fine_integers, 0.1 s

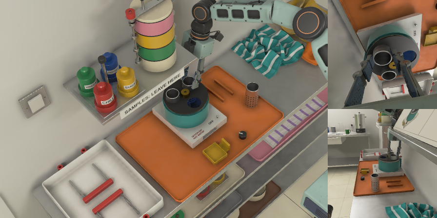R 674 62 168, 0 28 -96, -100 1 0, 47. Base. Camera -203 831 1474, 50 -37 -78, -66 -75 -7
67431,6189,16808,-20572,20830,2883,4709,0,0,0

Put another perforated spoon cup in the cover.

67423,6180,16407,-20571,20831,2873,4347,-9,11,1
